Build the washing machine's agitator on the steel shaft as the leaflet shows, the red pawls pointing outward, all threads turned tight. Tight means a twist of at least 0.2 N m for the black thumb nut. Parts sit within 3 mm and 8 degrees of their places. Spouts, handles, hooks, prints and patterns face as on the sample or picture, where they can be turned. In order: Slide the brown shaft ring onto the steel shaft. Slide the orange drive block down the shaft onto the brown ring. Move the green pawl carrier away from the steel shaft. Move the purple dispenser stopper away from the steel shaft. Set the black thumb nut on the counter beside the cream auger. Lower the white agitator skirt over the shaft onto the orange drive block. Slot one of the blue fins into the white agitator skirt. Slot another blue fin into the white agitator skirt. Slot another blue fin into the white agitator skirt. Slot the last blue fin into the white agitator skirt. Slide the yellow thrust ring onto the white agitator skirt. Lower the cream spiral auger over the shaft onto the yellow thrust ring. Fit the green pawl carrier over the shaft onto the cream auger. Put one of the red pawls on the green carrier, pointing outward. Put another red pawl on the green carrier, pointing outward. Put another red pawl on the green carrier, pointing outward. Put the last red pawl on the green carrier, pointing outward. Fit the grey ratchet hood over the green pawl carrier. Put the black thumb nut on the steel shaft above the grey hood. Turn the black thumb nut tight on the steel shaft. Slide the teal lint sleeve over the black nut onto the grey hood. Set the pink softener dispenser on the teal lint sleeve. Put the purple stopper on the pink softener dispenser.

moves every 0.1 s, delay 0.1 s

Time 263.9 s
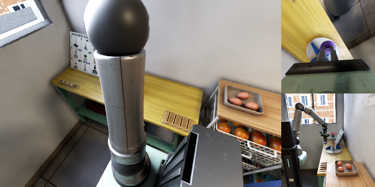C551 R478629377500600501419500442014e488522300

R497445517
R496446520
R495450525
R493457532
R492466538e504509531
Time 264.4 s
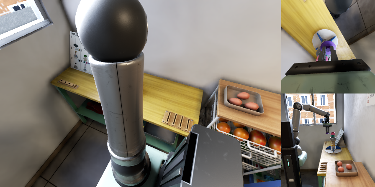C551 R476602387500600500419500442014e488522300

R492480538
R494494534
R494510525
R497521516
R499520507
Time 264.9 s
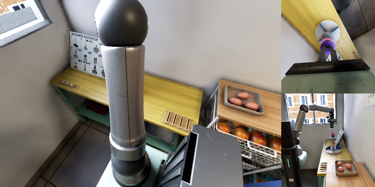C551 R472595405500600500419500442014e489528317

R500515502
R500508500
hold
hold
hold
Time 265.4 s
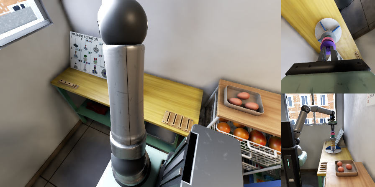C551 R472601406500600500419500442014e489528318

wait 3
R500504500
R500507500
R500508500
R500508500
R500508500
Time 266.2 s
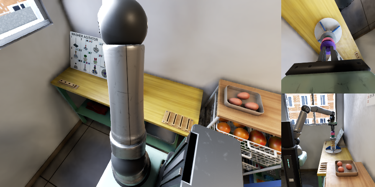C551 R472604406500600500419500442014e489529319

R500507500
R500507500
R500507500
R500507500
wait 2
R500503500
R500501500500500500518
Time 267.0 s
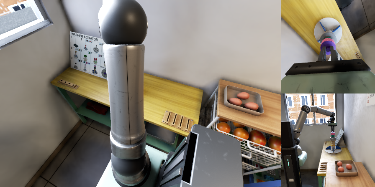C550 R472606407500600501418500442014e489529319

R500500500
hold
hold
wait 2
R500491500
R500481499
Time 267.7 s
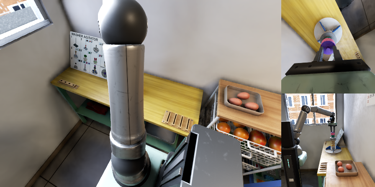C551 R472606406500600501418500442032e489529319

R500472496
R501469490
R503474477
R505482465
R505489461
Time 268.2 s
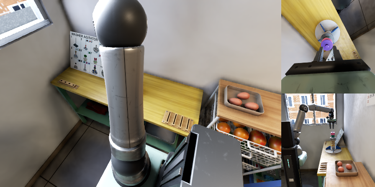C551 R473592401500600501418500442032e488526311

R505493464
R504496474
R502497483
R501499492
hold
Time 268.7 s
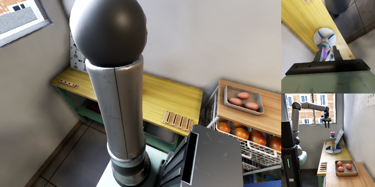C551 R475588384500600501419500442032e487521294

hold
hold
hold
hold
hold
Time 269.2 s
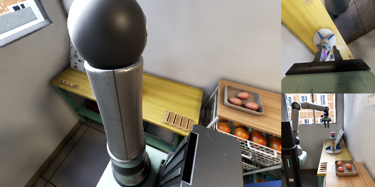C551 R475588384500600501418500442032e487521294

hold
hold
hold
hold
hold
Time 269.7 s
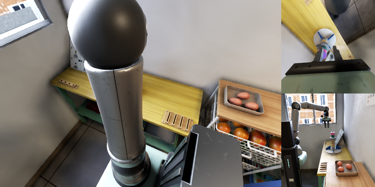C551 R475588384500600501418500442032e487521294

done
